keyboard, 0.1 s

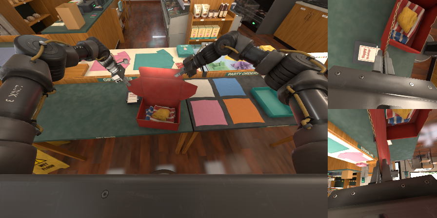R 77 410 547, -69 70 18, -12 14 -98, 2. L -238 509 575, 42 91 2, 7 -1 -100, 2. Base. Head 0 54. Camera 1563, 0 81 58, 100 0 0

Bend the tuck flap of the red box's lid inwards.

R> w5 q1 x2 L> x2
